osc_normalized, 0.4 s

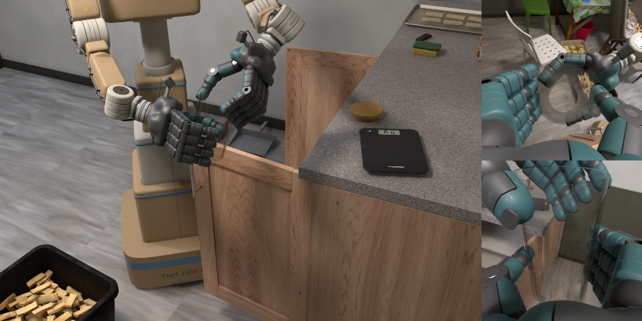R 717 112 502, 43 86 -28, 91 -40 15, 95, tips 0 -64 180, 43 57 184, 14 57 184, -14 57 184, -43 57 184. L 708 143 593, 36 -73 -58, -83 -54 15, 91, tips 0 64 180, 43 -52 184, 14 -52 184, -14 -52 184, -43 -52 184. Camera 1915 -7 1243, -82 13 -56, 18 98 -4

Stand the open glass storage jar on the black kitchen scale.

[-0.050, -0.104, 0.034, 0.000, 0.000, 0.000, -0.80, 0.000, -0.115, 0.001, 0.000, 0.125, 0.001, 0.000, 0.125, 0.001, 0.000, 0.125, 0.001, 0.000, 0.122, 0.001, 0.006, 0.012, -0.004, 0.001, 0.002, 0.007, 0.03, 0.000, 0.000, 0.000, 0.000, 0.000, 0.000, 0.000, 0.000, 0.000, 0.000, 0.000, 0.000, 0.000, 0.000, 0.000]
